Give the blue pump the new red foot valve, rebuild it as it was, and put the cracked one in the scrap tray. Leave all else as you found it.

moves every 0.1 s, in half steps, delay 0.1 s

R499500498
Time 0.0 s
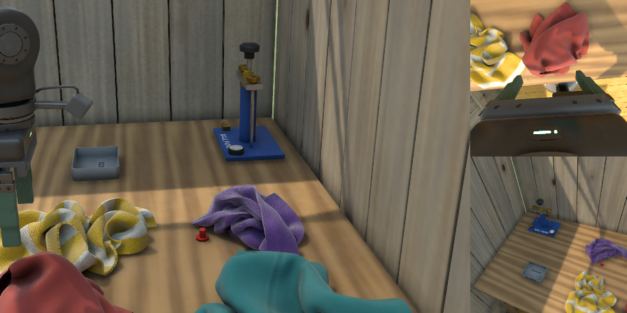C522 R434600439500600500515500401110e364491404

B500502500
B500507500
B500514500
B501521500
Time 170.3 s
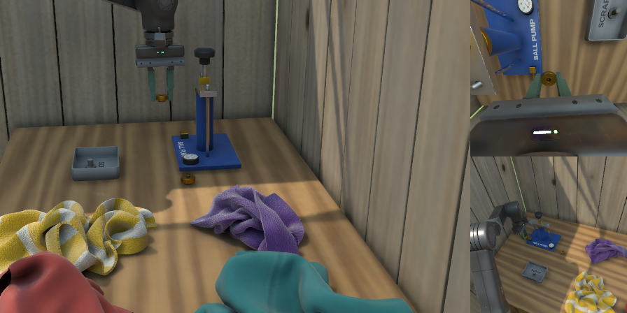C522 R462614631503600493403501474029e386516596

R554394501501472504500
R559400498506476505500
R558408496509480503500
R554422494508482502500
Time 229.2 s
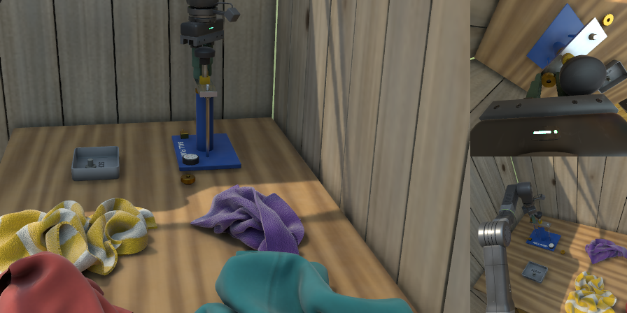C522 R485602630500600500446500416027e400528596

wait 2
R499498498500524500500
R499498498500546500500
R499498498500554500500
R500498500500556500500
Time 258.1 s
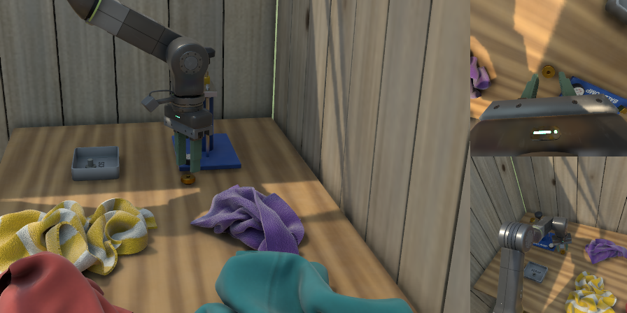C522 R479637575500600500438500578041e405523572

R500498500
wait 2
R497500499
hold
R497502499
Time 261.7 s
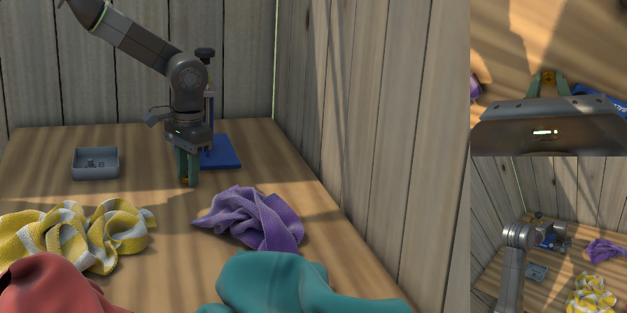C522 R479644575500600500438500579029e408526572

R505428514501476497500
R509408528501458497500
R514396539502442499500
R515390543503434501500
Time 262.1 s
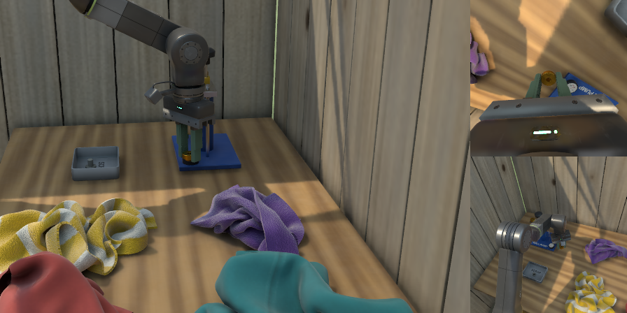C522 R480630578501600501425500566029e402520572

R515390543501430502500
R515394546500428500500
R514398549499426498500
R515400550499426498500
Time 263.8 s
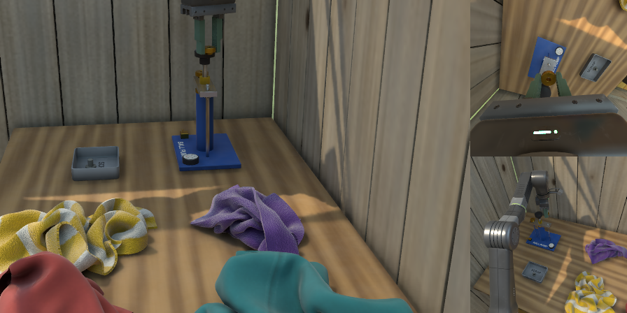C522 R489582604500600500417500444029e399520582

R494524502500484500500
R496550501500470500500
R496568498500460500500
R496558498500464500500
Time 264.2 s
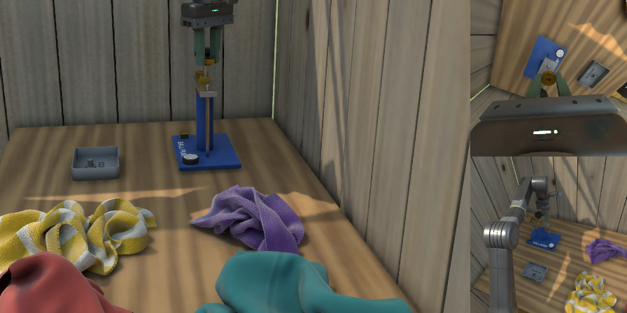C522 R488590605500600500428500430029e399520583

R499536498502470499500
R499522498502478499500
R499516498500486500500
R497512499500492500500
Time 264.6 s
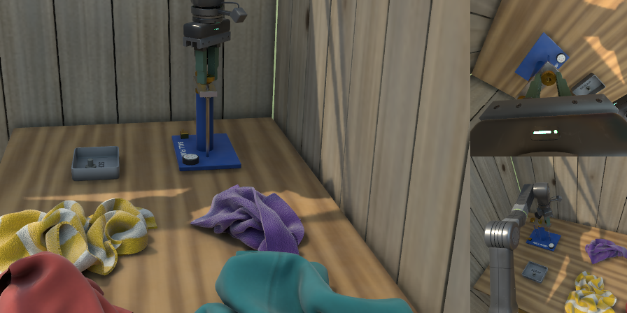C522 R488598605500600500444500417029e400521583

R497512499
hold
hold
hold
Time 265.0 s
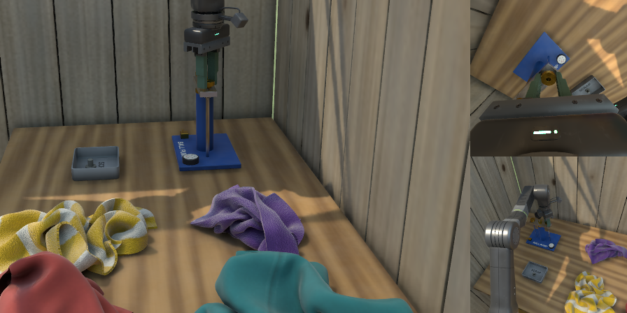C522 R488600605500600500446500416029e400522583

R499498498500546500500
R499498498500594500500
R498498497500610500500
R498498497500610500500
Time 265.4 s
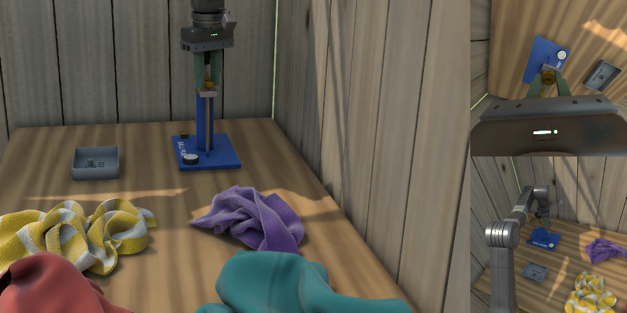C522 R488600605500600500415500447029e400522583

R496498498500610500500
R496498498500610500500
R496498498500604500500
R496498498500594500510
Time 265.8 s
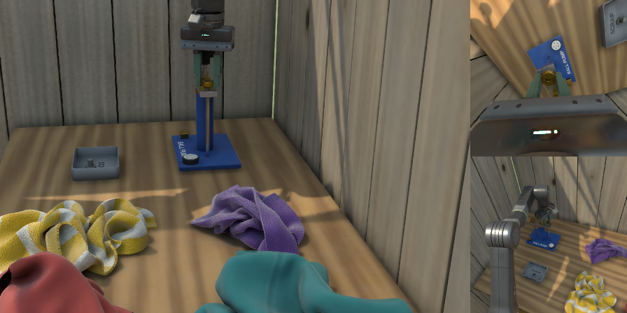C522 R489600605500600500404500527029e400521583

R496498498500564500505
R496496498500524500500
R496496498500464500500
R496496498500414500500
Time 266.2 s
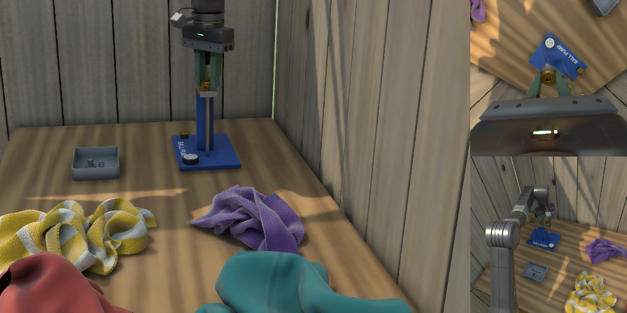C522 R489600605500600500418500557029e400522583

R496496498500392500500
R498498497500388500500
R499500498500388500500
R499500498500390500500
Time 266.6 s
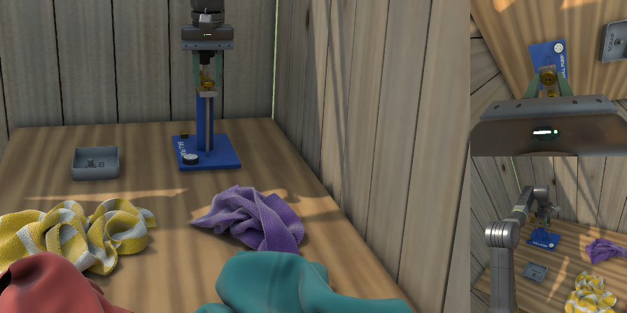C522 R488600605500600500402500482034e400521583

R499498498500396500500
R499498498500408500490
R499498498500438500500
hold
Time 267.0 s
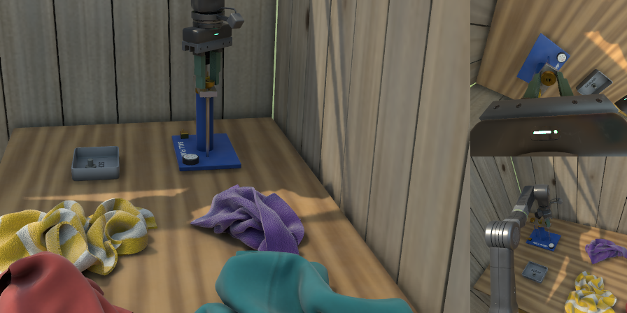C522 R488600605500600500441500419034e400522583

R497498499500534500500
R497498499500584500500
R497498499500606500500
R497498499500610500500
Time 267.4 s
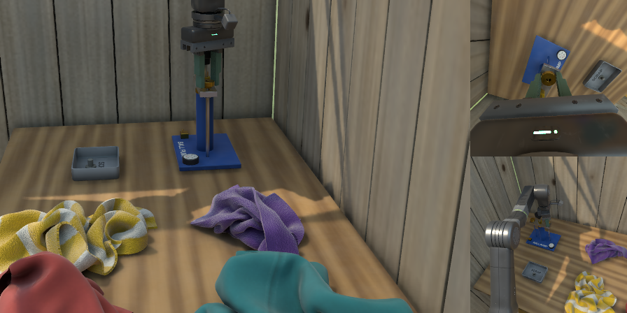C522 R489600605500600500415500447029e400522583

R497498499500610500494
R497498499500610500500
R497498499500606500500
R497498499500594500510
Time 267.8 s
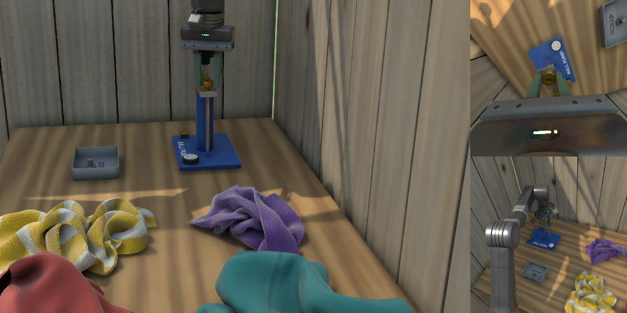C522 R489600605500600500404500527029e400522583

R497498499500562500505
hold
R499498498500466500500
R499498498500416500500
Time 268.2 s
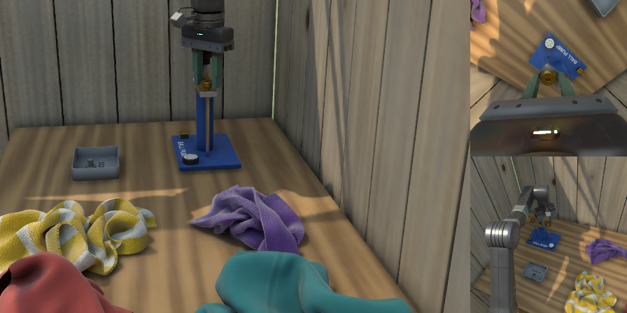C522 R488600605500600500418500557038e400522583

R498500497500394500500
R498498497500390500500
R499498498500390500500
R499498498500390500500
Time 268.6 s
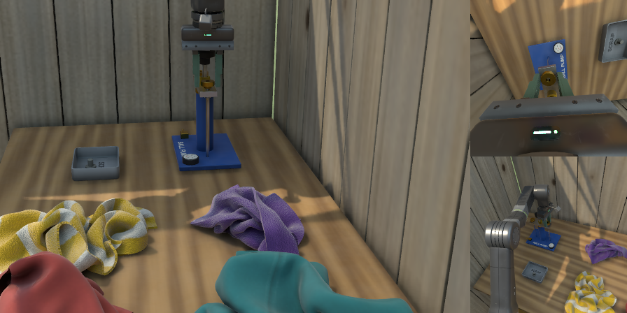C522 R488600605500600500402500482034e400522583

R497498499500394500500
R497498499500406500490
R499498498500438500500
R499500498500470500500
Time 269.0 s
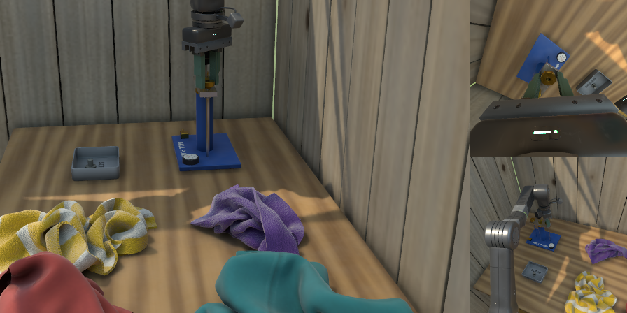C522 R488600605500600500439500421034e400521583

R499498498500488500500
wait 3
R497498499500500500494
hold
hold
R497498499500546500500
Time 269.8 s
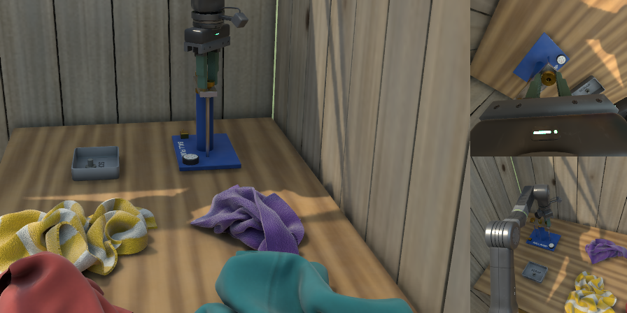C522 R488600605500600500446500416029e400522583

R497498499500594500500
R499498498500610500500
R499498498500610500500
R497498499502610499500
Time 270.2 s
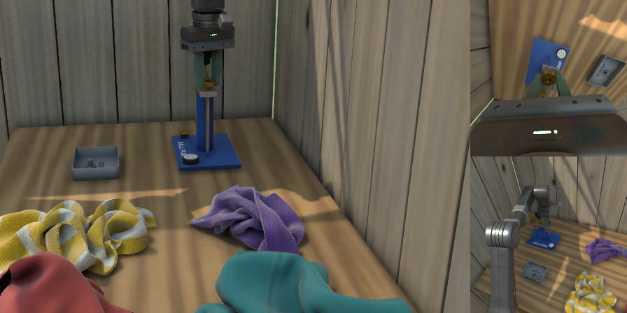C522 R489600605500600500410500456029e400522583

R497498499502610499500
R497498499500604500500
R497498499500594500510
R497498499500564500505
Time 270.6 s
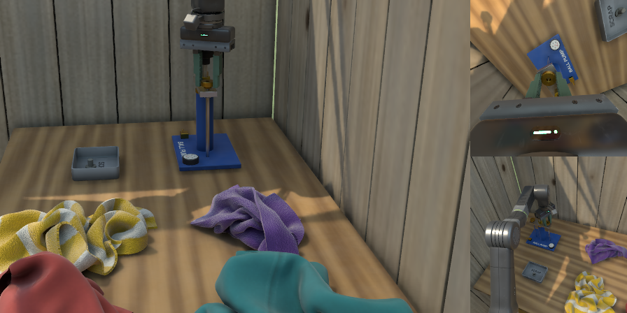C522 R489600605500600500407500536029e400522583

R497498499500524500500
R499498498500464500500
R498498497500414500500
R498498497500394500500
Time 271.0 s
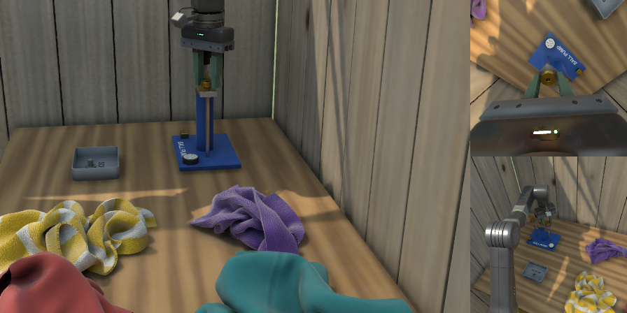C522 R488600605500600500414500550034e400522583

R499498498500390500500
R499500498500390500500
R499500498500390500500
R497498499500396500500
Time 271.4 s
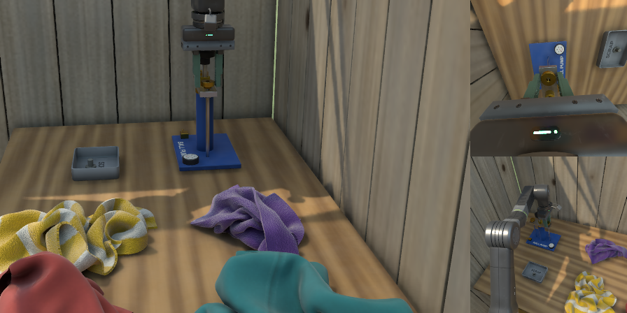C522 R488601605500600500404500472034e400522583

R497496499500406500490
R499498498500436500500
R499498498500476500500
R499500498500536500500
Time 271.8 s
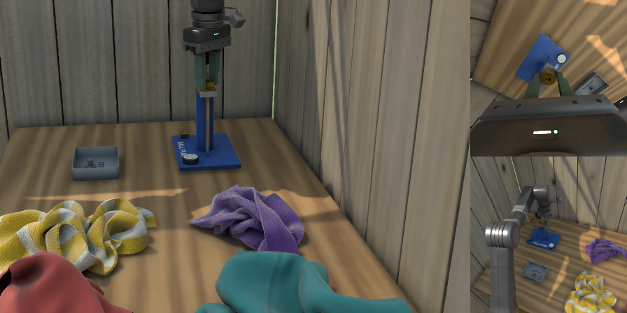C522 R488600605500600500442500419029e400522583

R499500498500586500500
R499498498500606500494
R499498498502610499500
R498498497502610499500
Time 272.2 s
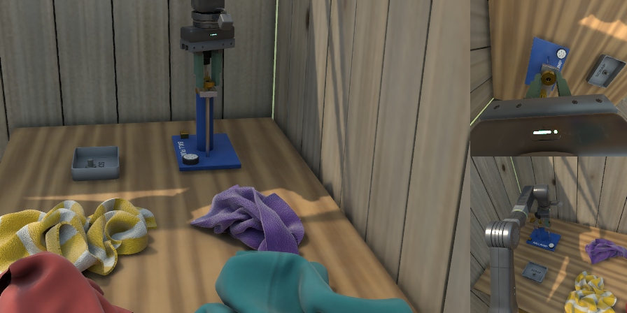C522 R488600605500600500410500456029e400522583

R498498497500610500500
R498498497500606500500
R496498498500594500510
R496498498500562500505
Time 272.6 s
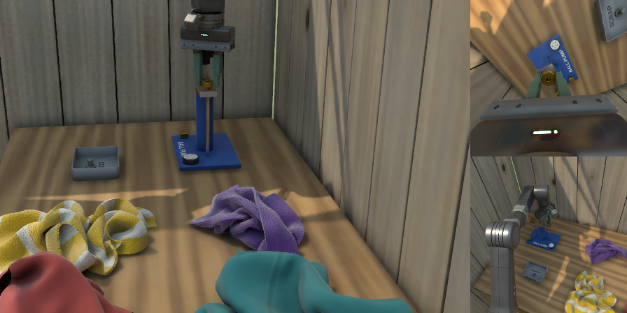C522 R489600605500600500407500536029e400522583

hold
R496498498500466500500
R499498498500416500500
R499500498500392500500
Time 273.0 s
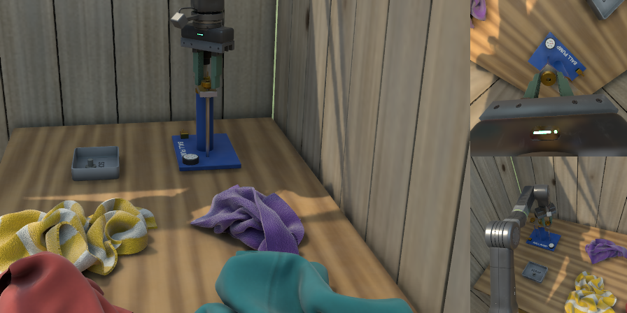C522 R488600605500600500414500551034e400521583

R499500498500390500500
R497498499500390500500
R497498499500390500500
R499498498500396500500
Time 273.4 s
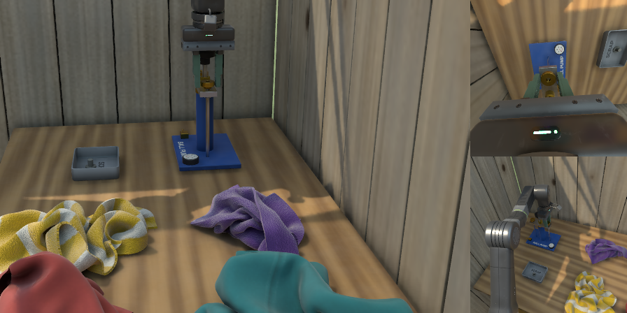C522 R488600605500600500404500472034e400522583

R499498498500406500490
R499498498500436500500
R497498499500468500500
hold
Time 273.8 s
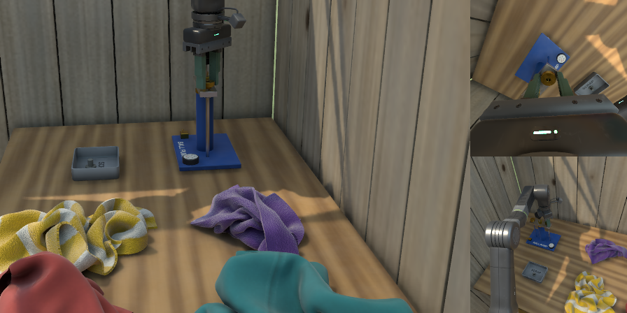C522 R488600605500600500442500419034e400522583

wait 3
R499498498500500500494
hold
hold
R499498498500546500500
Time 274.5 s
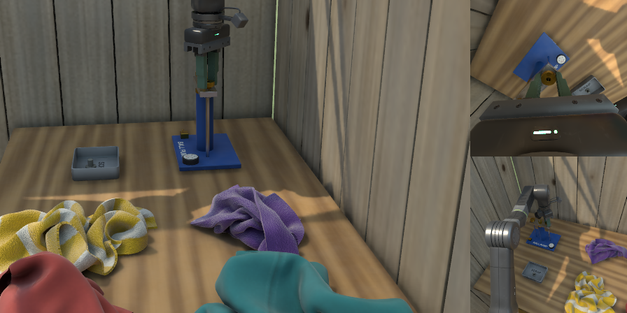C522 R488600605500600500446500416029e400522583

R499498498500592500500
R499498498502608499500
R499498498500610500500
R498498497500610500500
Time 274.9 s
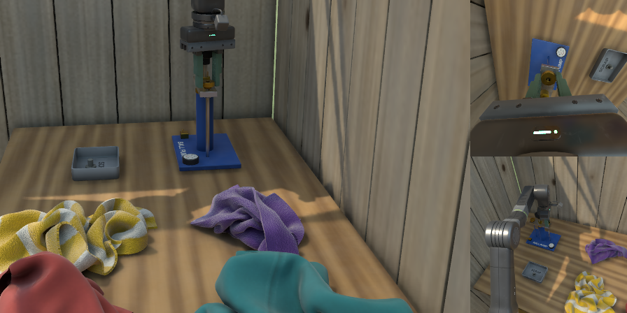C522 R488600605500600500406500466029e400522583

R498498497499610498500
R498498497500606500500
R498498497500594500510
R496498498500562500505
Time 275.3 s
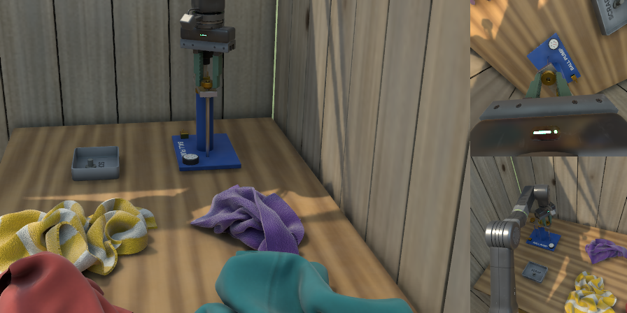C522 R489601605500600500410500544029e401522583

hold
R496498498500466500500
R499498498500416500500
R499500498500394500500
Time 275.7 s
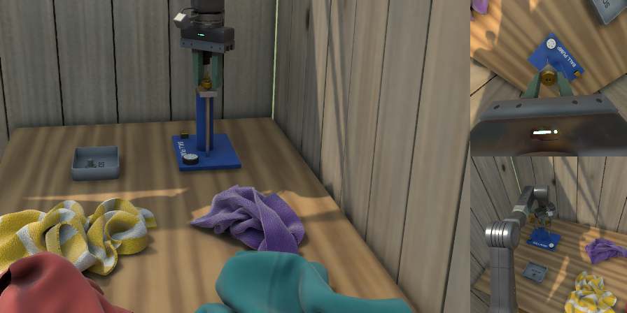C522 R488600605500600500406500533034e400522583

R499500498500390500500
R499498498500388500500
R497498499500390500500
R497498499500396500500
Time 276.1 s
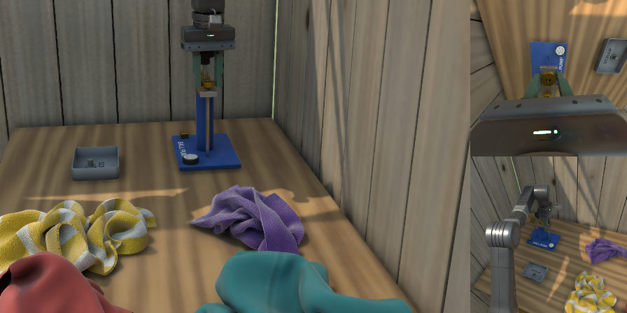C522 R488601605500600500408500462034e401522583

R499498498500406500490
R499498498500436500500
R499498498500476500500
R497498499502536499500
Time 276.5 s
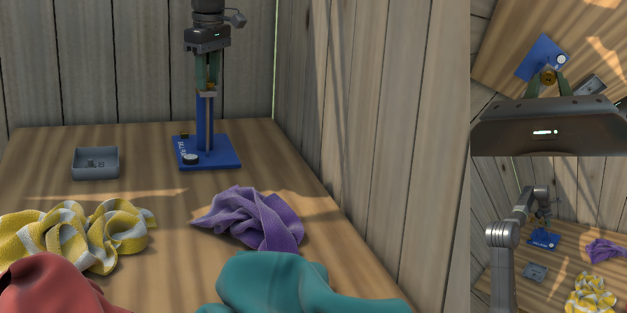C522 R488601605500600500443499418034e401522583

R497498499502586499500
R497498499500606500500
R497498499500610500494
R497498499500610500500
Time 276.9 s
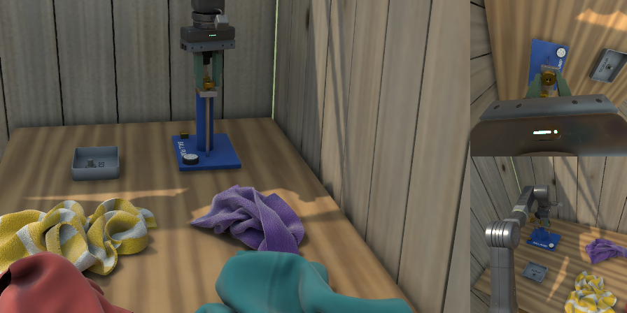C522 R489601605500600500406500466029e400522583

R497498499500610500500
R497498499500606500500
R497498499500594500510
R497498499500562500505
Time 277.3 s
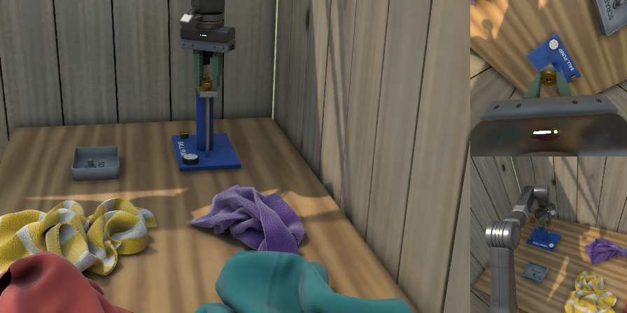C522 R489601605500600500410500544029e401522583

hold
R497498499500466500500
R499498498500416500500
R498498497500394500500
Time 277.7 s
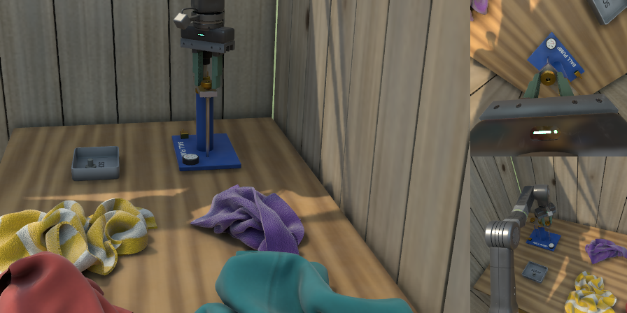C522 R488601605500600500410500543034e400522583

R498500497502390499500
R499498498502388499500
R499498498500390500500
R499498498500396500500
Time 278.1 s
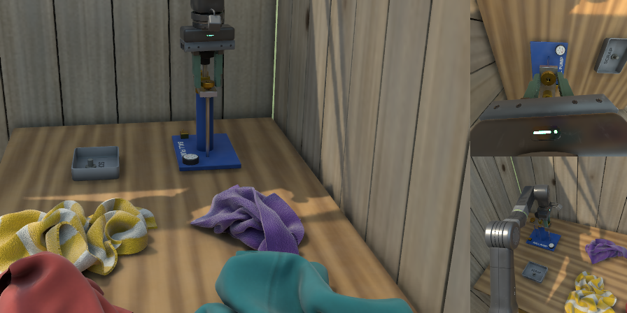C522 R488600605500600500408500462034e400521583

R499500498500406500490
R499498498500438500500
R497498499500470500500
R497498499500488500500
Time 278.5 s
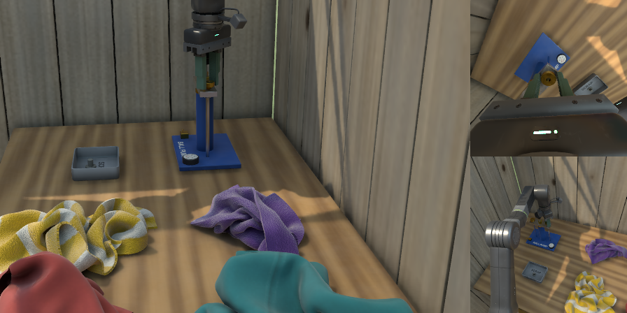C522 R489601605500600500443500418034e401522583

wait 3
R499498498500500500494
hold
hold
R499498498500546500500
R499498498500592500500
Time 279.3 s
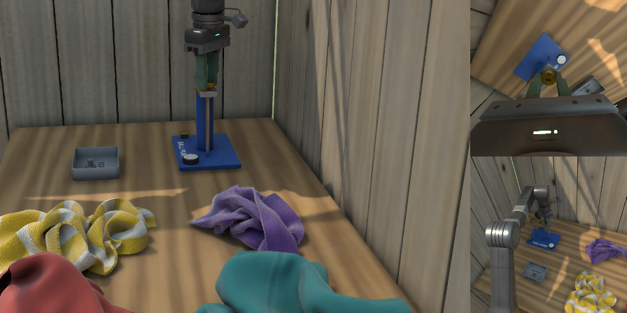C522 R488601605500600500446500416029e401522583

R499498498500610500500
R499498498500610500500
R498498497500610500500
R498498497500610500500
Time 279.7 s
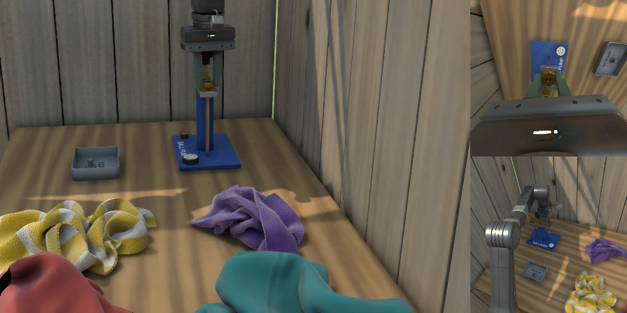C522 R488601605500600500403500476029e401522583

R496498498500604500500
R496498498500594500510
R496498498500564500505
R496498498500524500500
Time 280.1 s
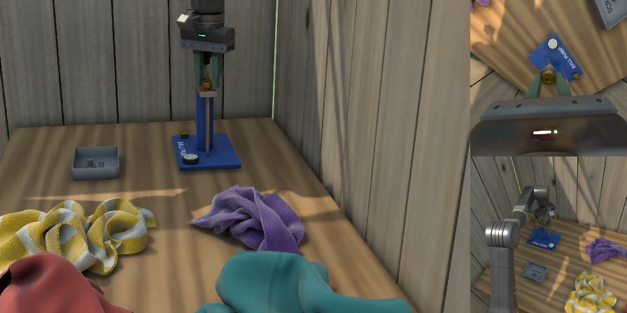C522 R489601605500600500414500551029e400522583

R496498498500466500500
R497498499500414500500
R499500498500392500500
R499500498500390500500
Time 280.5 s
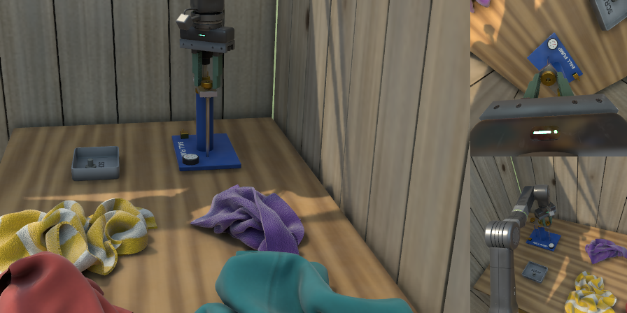C522 R488601605500600500406500533034e400521583

R499498498500390500500
R497498499500390500500
R497498499500396500500
R499498498500406500490
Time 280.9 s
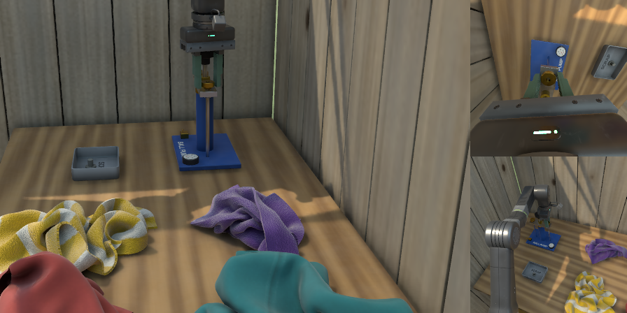C522 R488601605500600500412500452034e400522583

R499498498500436500500
R499498498500476500500
R499498498500536500500
R499498498500586500500
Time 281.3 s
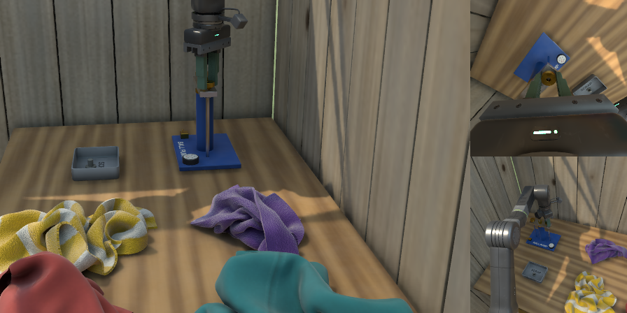C522 R488601605500600500443500418029e401522583

R497498499500606500500
R497498499500610500494
R497498499500610500500
R498498497500610500500
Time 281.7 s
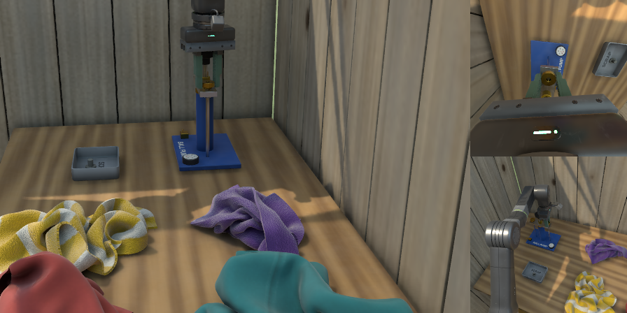C522 R488601605500600500403500476029e401522583

R498498497500606500500
R496498498500594500510
R497498499500562500505
hold
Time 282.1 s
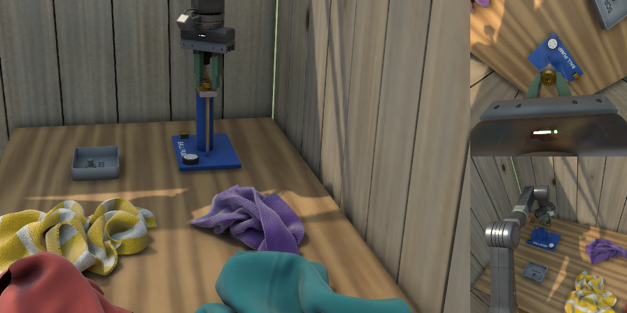C522 R489601605500600500417500556029e400522583

R497498499500466500500
R499498498500416500500
R499498498500394500500
R498498497500390500500
